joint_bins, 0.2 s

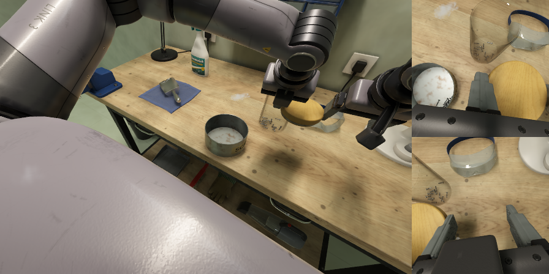R joints 116 20 -114 93 -97 62 -111, 554 -75 180, 53 5 -85, 13 -99 2, 85. L joints 116 18 -111 97 -100 73 90, 530 83 180, 53 8 -85, 16 -99 1, 0. Torso joints 421. Camera 124 43 443, 56 37 -74, 55 -83 0

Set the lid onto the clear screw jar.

125 115 135 96 140 133 107 232 129 130 131 108 135 128 104 0 128
